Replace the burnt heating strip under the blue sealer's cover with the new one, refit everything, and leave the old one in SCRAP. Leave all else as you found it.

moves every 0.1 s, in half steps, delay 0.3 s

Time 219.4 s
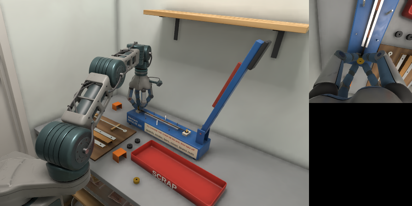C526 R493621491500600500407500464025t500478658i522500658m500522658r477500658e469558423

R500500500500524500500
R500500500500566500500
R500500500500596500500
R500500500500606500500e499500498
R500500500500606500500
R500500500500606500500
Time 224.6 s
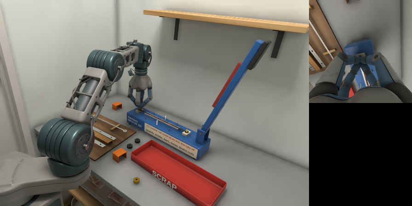C526 R493620491500600500600500504004t500488655i511500655m500512655r488500655e468554423

R500504500498392501500t500510494i480500488m500483489r518500489
R500504500500392500500t500511494i479500487m500482489r519500488
R500504500500392500500t500511493i478500486m500481488r520500487
R500504500499392498500t500512493i477500485m500480487r521500487
R500504500499392498500t500513492i476500484m500479486r522500486e497510499
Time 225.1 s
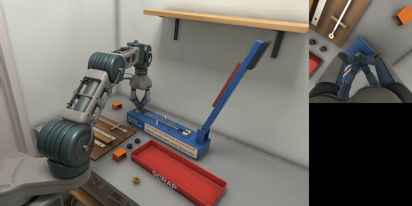C526 R493620491500600500551500586004t500488655i511500655m500512655r488500655e468555423

R500504500500392500500m500478486r523500485
R500504500500392500500
R500504500500392500500
R501504502500392500500
R501504502500392500500
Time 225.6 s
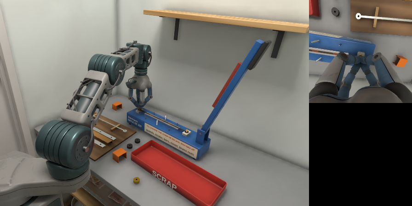C526 R493620491500600500456500590004t500488655i511500655m500512655r488500655e468556423

R501504502500392500500
R500504500500390500500
R500504500500392500500
R500504500502416499500
R499504503502458499500
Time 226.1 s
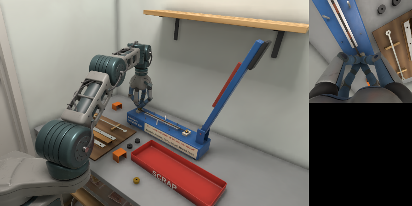C526 R493620491499600500401499512004t500488655i511500655m500512655r488500655e469557423

hold
R501504502500498500500
hold
hold
Rt500511493i479500486m500481487r520500487
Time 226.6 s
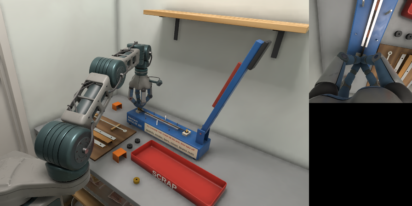C526 R493620491500600500406500465004t500488655i511500655m500512655r488500655e469559423

Rt500502498i492500494m500493495r508500495
Rt500491502i508500500m500507501r493500501
Rt500487503i513500502m500513503r488500503
Ri515500503r486500503
R500502500i512500503r491500502
Ri504500501r497500501
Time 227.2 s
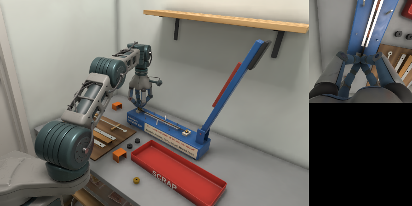C526 R493621491500600500407500464017t500481656i516500655m500517655r483500655e469559423

hold
R500500500500508500500i498500500
R500500500500522500500
R500500500500540500500i499500500
R500500500500562500500
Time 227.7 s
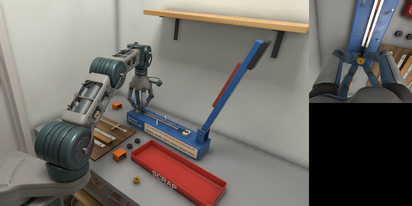C526 R493621491500600500406500467030t500475657i525500657m500524657r475500658e469559423

R500500500500578500500e498498501
R500500500500584500500
R500500500500588500500e499500503
R500500500500590500500
R500502500500590500500
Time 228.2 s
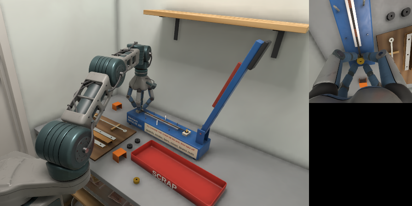C526 R493621491500600500403500524030t500475657i525500657m500524657r475500658e469557423

R500500500500592500500
R500500500500590500500e500504500
R500502500500586500500
R500504500500570500500
R500506500500548500500
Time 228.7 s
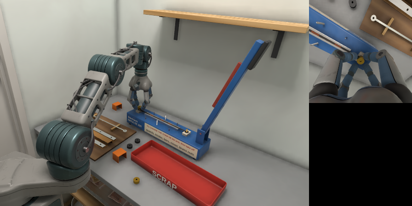C526 R493621491500600500454500589030t500475657i525500657m500524657r475500658e468557423

R500506500500526500500
hold
R499502498500502500500
hold
R500500500
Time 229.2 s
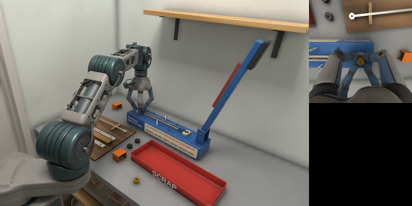C526 R493622491501600500492500600030t500475657i525500657m500524657r475500658e468557423

Rt500512500i488500500m500488500r512500500
Rr513500500
Rt500504499i496500499m500496499r504500499
Rt500502497i495500496m500496496r505500496
Rt500506495i490500493m500490493r510500493
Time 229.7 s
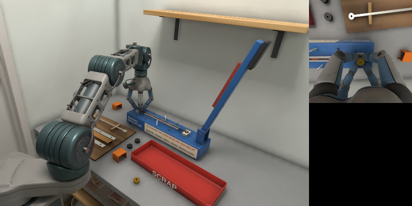C526 R493623491501600500492500600017t500482659i519500658m500518658r482500659e468557423

Rt500507496i489500494r511500494
Ri490500495m500491496r510500495
hold
R500494500
R500484500
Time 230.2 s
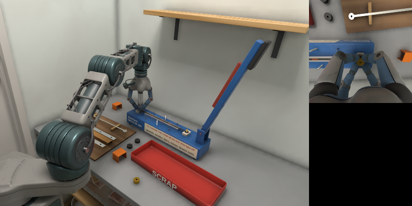C526 R493623491501600500492500600016t500482657i518500657m500518656r482500657e468557423

R500476500
R500472500
R500478500
hold
hold
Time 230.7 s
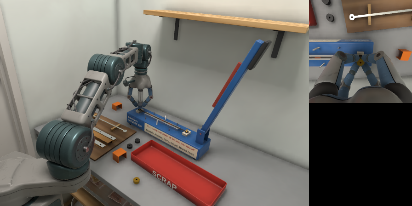C526 R493618491501600500492500600017t500482657i518500657m500518657r482500657e467556423

hold
R485504513
R467510528
R450528545
R439546555
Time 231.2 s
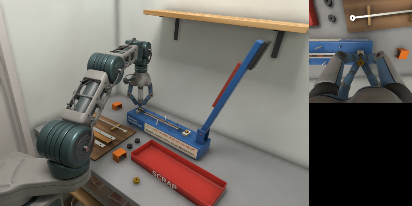C526 R492617492500600500492500600017t500482657i518500657m500518657r482500657e467555424

R436560557
R438570556501498502500
R444572548
R455570539
R473554525
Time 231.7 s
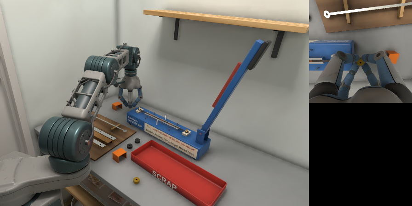C526 R476630506500600500491500600017t500482657i518500657m500518657r482500657e460562435

R488536511
R498518501
R499506498500500500500
hold
R500500500
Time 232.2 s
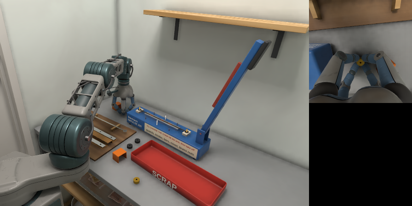C526 R470643511500600500491500600017t500482657i518500657m500518657r482500657e457568441

Rt500504499i493499497m500493497r507499497
Rt500501499i498500499m500498499r502500499
Rt500499500i501500500m500501500r499500500
Rt500497500i503500500m500503500r497500500
Rt500496500i504500500m500504500r495500500
